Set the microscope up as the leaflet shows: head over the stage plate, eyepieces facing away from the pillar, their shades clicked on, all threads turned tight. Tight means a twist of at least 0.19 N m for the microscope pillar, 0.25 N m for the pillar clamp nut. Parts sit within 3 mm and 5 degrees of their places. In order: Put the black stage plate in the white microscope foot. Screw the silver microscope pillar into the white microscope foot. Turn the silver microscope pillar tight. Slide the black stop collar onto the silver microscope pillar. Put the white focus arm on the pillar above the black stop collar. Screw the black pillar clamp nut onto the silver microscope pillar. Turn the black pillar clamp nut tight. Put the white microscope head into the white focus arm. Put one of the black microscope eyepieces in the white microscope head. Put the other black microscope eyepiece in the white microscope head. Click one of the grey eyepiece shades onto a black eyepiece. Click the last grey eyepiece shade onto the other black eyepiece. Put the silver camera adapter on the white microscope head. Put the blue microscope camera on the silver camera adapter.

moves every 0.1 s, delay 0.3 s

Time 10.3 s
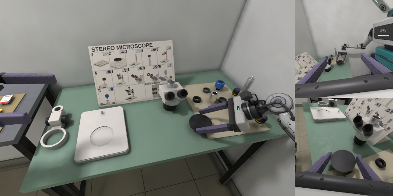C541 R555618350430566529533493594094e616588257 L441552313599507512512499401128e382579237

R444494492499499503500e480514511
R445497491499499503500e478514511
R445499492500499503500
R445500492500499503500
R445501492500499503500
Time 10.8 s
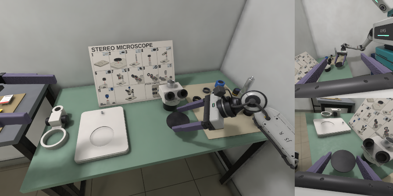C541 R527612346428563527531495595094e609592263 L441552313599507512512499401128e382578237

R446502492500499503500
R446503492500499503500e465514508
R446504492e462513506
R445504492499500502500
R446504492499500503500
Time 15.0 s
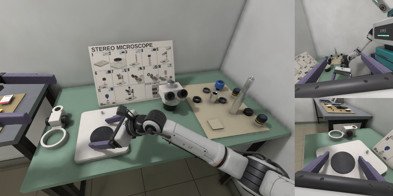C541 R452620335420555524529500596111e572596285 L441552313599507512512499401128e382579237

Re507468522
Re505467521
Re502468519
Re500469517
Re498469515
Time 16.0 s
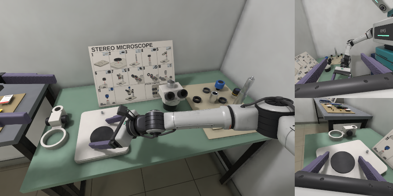C541 R453620335420555524529500596111e578564307 L441552313599507512512499401128e382579237

R506495498
R514490497
R525480497500500499500
R534471499499499498460
R541468503499499496460e529447499
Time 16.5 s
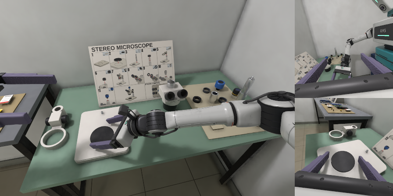C541 R454620334420555524528500596111e579560308 L441552313599507512512499401128e382579237

R543468505499499494460
R543469507498499492460
R543472510497499490472e520446487
R544473511497499489500e523468483
R547474509497498489500e527483480
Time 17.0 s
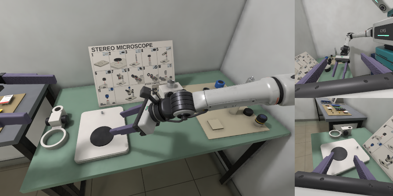C541 R475603335423560522528499596070e594540306 L441552313599507512512499401128e382579237

R549475510497498489500e526490480
R550477512497498489500e522493482
R551479513497498489500e518493484
R553481513497498489500e515493485
R554483514497498489500e512494487
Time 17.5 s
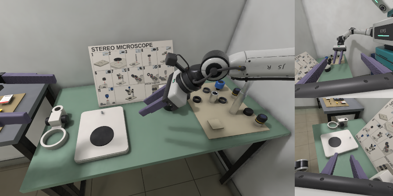C541 R497590341435573519526498597046e607523297 L441552313599507512512499401128e382579237

R554485515497499489500e508494490
R555488516497499489500e505494493
R556490516497498488500e503494495
R556492516498498488500e501495497
R556493517498499489500e500495498
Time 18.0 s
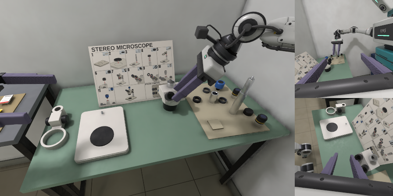C541 R526580348450585513523499597046e616520289 L441552313599507512512499401128e382579237

R557495517497499489500
R558496517497499488500
R558498517498499488500
R557498517498499488500
R557499517497499488500
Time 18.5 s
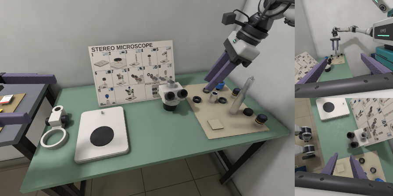C541 R559576358469595507520499598046e616518287 L441552313599507512512499401128e382579237

R557498518497499488500e485494511
R556496517498499488500e483493513
R554494516498499489500e480495515
R543495513498499491500
R529495510499499493500
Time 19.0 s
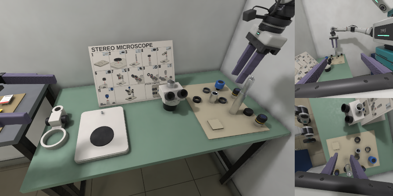C541 R586575366486599503518500598046e612516291 L441552313599507512512499401128e382579237

R515496505
hold
R502500501
R501500501500500499500
hold
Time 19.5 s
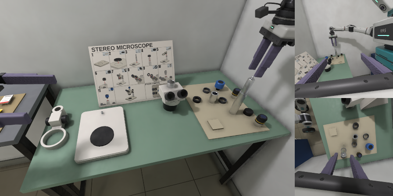C541 R606572372499600500516500599046e603515298 L441552313599507512512499401128e382579237

R500501500
R500506499
R500513499
R501521499
R501526500
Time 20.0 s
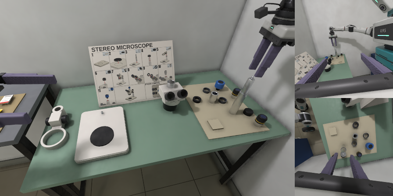C541 R606572372500600500516500599046e603515298 L441552313599507512512499401128e382579237

R500526499
R500522499
R500517500
R500512500
R500507500
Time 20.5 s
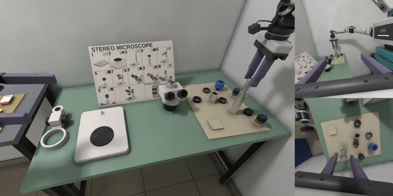C541 R606584372500600500516500599046e606519297 L441552313599507512512499401128e382579237

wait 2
R500499500500500500460
R500500500500500500460
R500500500500500500460
hold
R500500500500500500460
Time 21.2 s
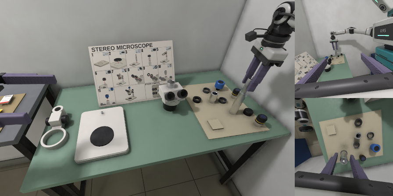C541 R606589372500600500516500599046e608522297 L441552313599507512512499401128e382579237

hold
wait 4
R500492500
R497482500
R487468497
R476460494
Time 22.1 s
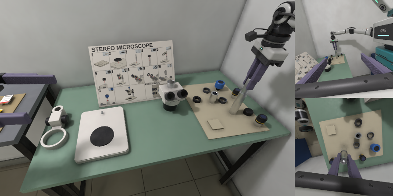C541 R606589372500600500516500599024e608522297 L441552313599507512512499401128e382579237

R463465490
R452474487e499483494
R447483484500500500500e497485496
R446487484e494489500
R446492484e491491503
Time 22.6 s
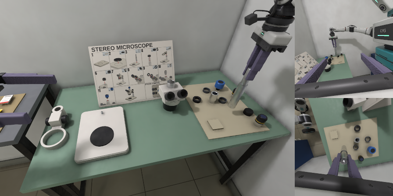C541 R597575369501600500516500599024e607515295 L441552313599507512512499401128e382579237

R446494485e488491505
R446496484e486492506
R449497485e484492507
R461497489e486494506
R475498493e490496504
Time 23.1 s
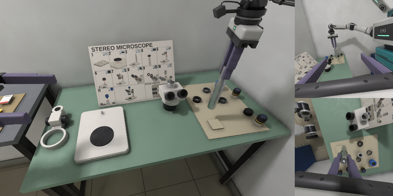C541 R568569360501600500516500599024e603509295 L441552313599507512512499401128e382579237

R488498496
hold
hold
hold
B500500501
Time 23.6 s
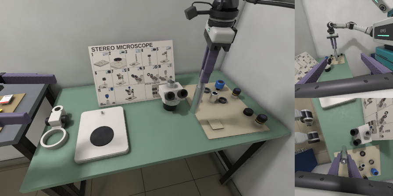C541 R550569355501600500516500599024e597506298 L441552313599507512512499401128e382579237

B497500509
R500498500 B493500525
B488500542
R498497499 L498500498 B484499555
R498498500 B481499562
B480499565
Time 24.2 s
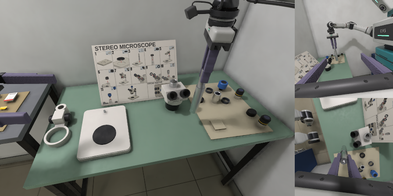C541 R550569355500600500516500599024e597506297 L441552313599507512512499401128e382578237

B481499562
B484499554
B488499542
R501498500 B493500526
B499500509
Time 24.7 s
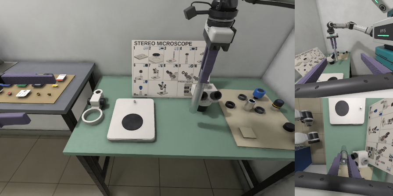C541 R549569355501600500516500599024e595506299 L441552312599507512512499401128e382579233

R502498499 L501500501 B511500495
B527499487
B541499483
B551499480
B554499478
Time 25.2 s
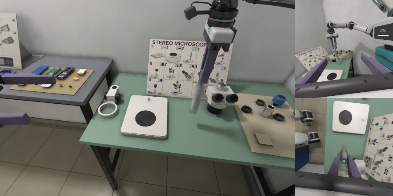C541 R550569355501600500516500599024e597506298 L441552313599507512512499401128e382579237

B552499478
L501499500 B545500481
L500499499 B533500486
B516500493
hold
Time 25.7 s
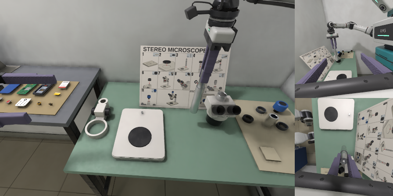C541 R550569355501600500516500599024e597506297 L441552313599507512512498401128e382578236

hold
hold
hold
hold
hold
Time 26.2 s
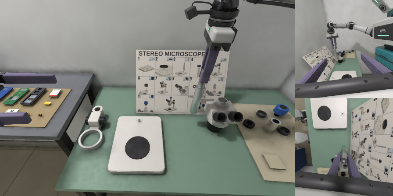C541 R550569355501600500516500599024e597506298 L441552313599507512512499401128e382579237

R493499499500498500500
R484500499500495500500
R471501499500490500500
R461502499500487500500
R455504499500485500500
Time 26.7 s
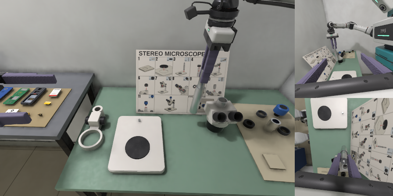C541 R550569355501600500516500599024e597506298 L441552313599507512512499401128e382579237

R452504499500484501500
R451504498500484501500
R451503498501484500500e463500509
R451504499501483500500e460501508
R452504499500483500500e459504506
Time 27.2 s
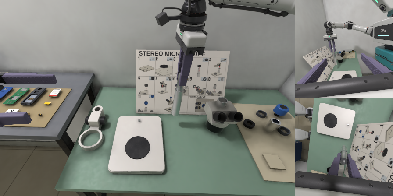C541 R528572354500600499491501600024e583507304 L441552313599507512512499401128e382578237

R454504499500485501500e460506505
R458503499501486501500
R468501499501489500500
R480500499500493500500
R491499500
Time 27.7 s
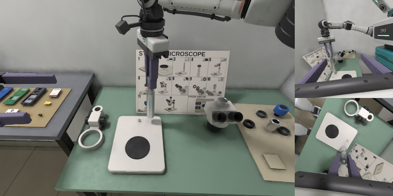C541 R504575354501600499463501593024e561509308 L441552313599507512512499401128e382578237

hold
hold
hold
hold
hold
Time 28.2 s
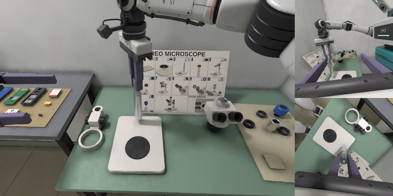C541 R491576353500600500450500587024e552512308 L441552313599507512512499401128e382579237

hold
R501497499
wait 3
R499503500
R499507501
R500509500
R500508500
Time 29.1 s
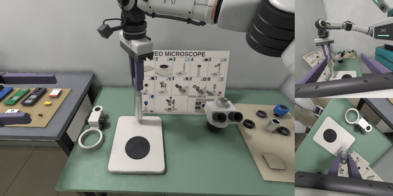C541 R492576353500600500451500587024e552511308 L441552313599507512512499401128e382579237

R500507500
R500506500
R500504499
R499503499500503500500
R499500500501522500500
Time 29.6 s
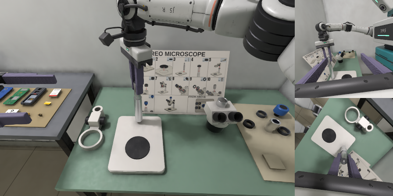C541 R492581354500600500451500587024e552514309 L441552313599507512512499401128e382579237

R499500500500542500500
R499500500500551500500
R499500500500553500500e498494497
R499500500501553500500
R499500500501553500500
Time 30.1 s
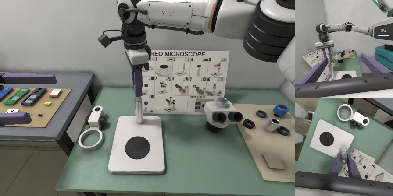C541 R492583354501600500480500598024e552514309 L441552313599507512512499401128e382579237

R499500500501553500500
R499500501501553500500e496492497
R499500501501553500500
R499500501501553500500
R499500501501553500500
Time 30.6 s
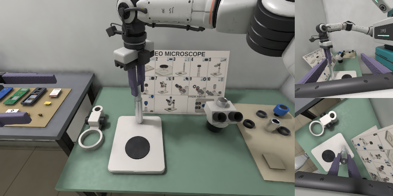C541 R492583353500600500571500570024e551511308 L441552313599507512512499401128e382579237

R499500501501553500500
R500500501501553500500
R500500501501553499500e494491495
R500500501501553499500
R500500501501553499500e497498498
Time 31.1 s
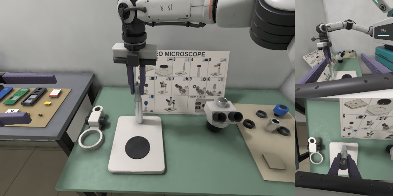C541 R492583353500600500598500478024e550508307 L441552313599507512512499401128e382579237

R500500501500552499500
R500500501500552499500
R500500500500553499500
R500500500500550499500
R500500500500531499500
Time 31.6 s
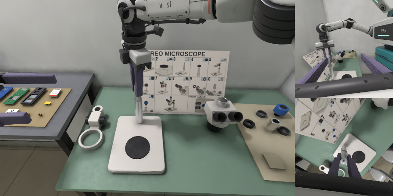C541 R491583354500600500535500406024e548505305 L441552313599507512512499401128e382579237

hold
hold
hold
R500502500500500499514
hold
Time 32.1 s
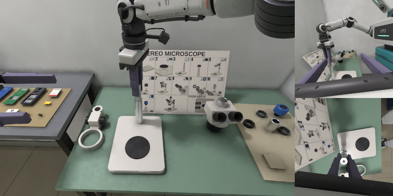C541 R491583354500600500469500405024e547503304 L441552313599507512512499401128e382578237

hold
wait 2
R501500500
R501499500500488500500
R501500500500466500500
R500500500500451500500
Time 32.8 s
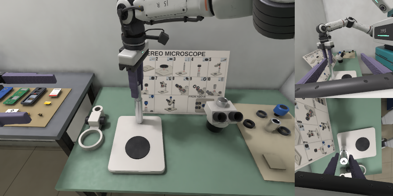C541 R491583354500600500469500405038e546503304 L441552313599507512512499401128e382578237

R500500500500447500500
R500500500500447500500
R500500500500447500500
R500500500500446500500e502504503
R500500500500446500500
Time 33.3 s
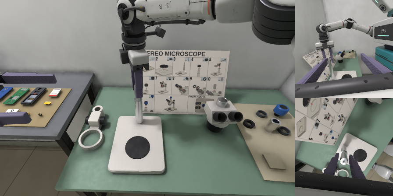C541 R492583354500600500540500409038e548505306 L441552313599507512512499401128e382578237

R500500500500446500500
R500500500500447500500
R500500500500447500500
R500500500500446500500
R500500500500446500500
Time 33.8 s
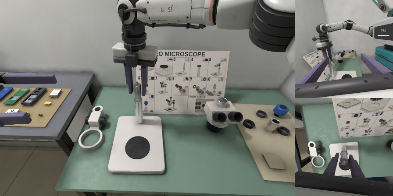C541 R492583354500600500599500486038e550509307 L441552313599507512512499401128e382579237

R500500500500447500500
R500500500500447500500
R500500500500446499500e499503501
R500500500500446499500
R499500500500446500500
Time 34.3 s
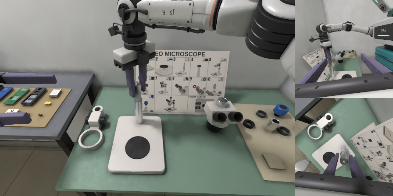C541 R492583354500600500572500570038e552512309 L441552313599507512512499401128e382579237

R500500500499447500500
R500500500499447500500
R500500500500446500500
R500500500500446500500
R500500499500447500500
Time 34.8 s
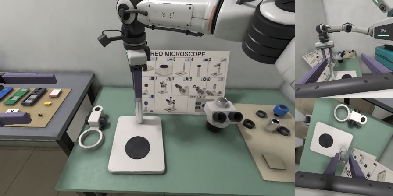C541 R492583354500600500469500595038e552515310 L441552313599507512512499401128e382579237

R500500500500447500500e499501501
R500500500500446500500
R500500500500446499500
R500500500500446499500
R500500500500447500500
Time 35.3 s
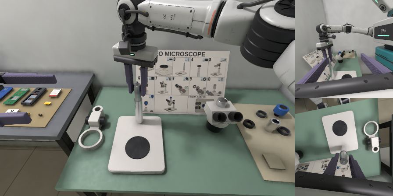C541 R492583354500600500406500534038e553517311 L441552313599507512512499401128e382579237

R500500500500459500500
R501500500500480500500
hold
R500500500
R500500500500500500462
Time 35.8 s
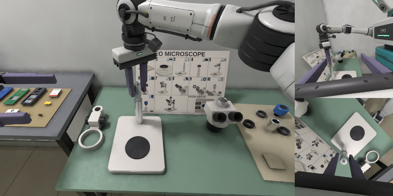C541 R491583354500600501419500441038e554520311 L441552313599507512512499401128e382579237

hold
hold
hold
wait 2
R499500500500513500500
R499500500500535500500
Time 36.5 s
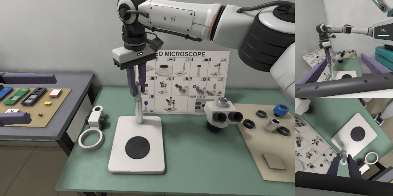C541 R492583354500600501420500440025e554520311 L441552313599507512512499401128e382579237

R499500500500549500500
R500500500500554500500e499493498
R500500500500555500500
R499500500500555500500
R499500500500555500500
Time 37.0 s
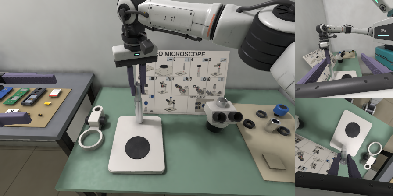C541 R492583354500600500402500480025e553519311 L441552313599507512512499401128e382579237

R500500500500555500500
R500500500500554500500
R500500500500554500500
R499500500500555500500e497494498
R499500500500555500500
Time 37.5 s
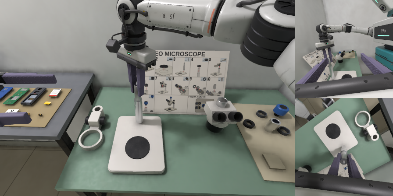C541 R492583354500600500433500574025e553516310 L441552313599507512512499401128e382579237

R500500500501555500500
R500500500501555500500
R500500500501555500500
R500500500501555500500e497491497
R499500500501555500500
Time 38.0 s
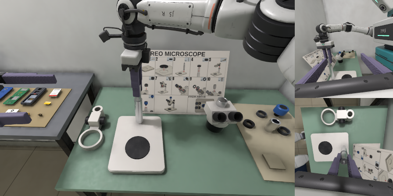C541 R492583354500600500529500596025e552514309 L441552313599507512512499401128e382579237

R499500500501555500500
R500500500501555500500
R500500500501555500500
R500500500501554499500
R499500500500554499500
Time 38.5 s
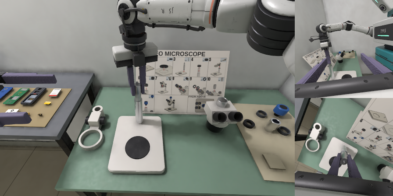C541 R492583354500600500594500534025e551510308 L441552313599507512512499401128e382578237

R500500500500555499500
R500500500500555499500e494490494
R500500500500555499500
R500500500500555499500
R500500500500555499500
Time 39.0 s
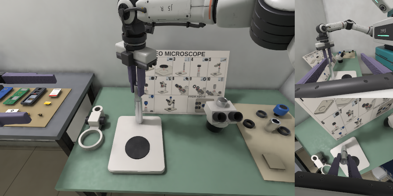C541 R492583354500600500577500436025e550507307 L441552313599507512512499401128e382578237

R500500500500555499500
R500500500500542499500
R500500500500520499500
hold
hold
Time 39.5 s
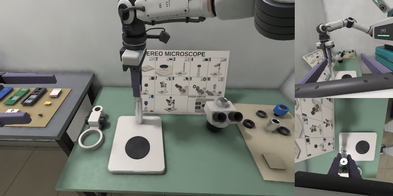C541 R492583354500600500474500403025e547503304 L441552313599507512512499401128e382579237

R500500500500500499514
hold
hold
hold
R500500500500496499500
R500500500500477500500
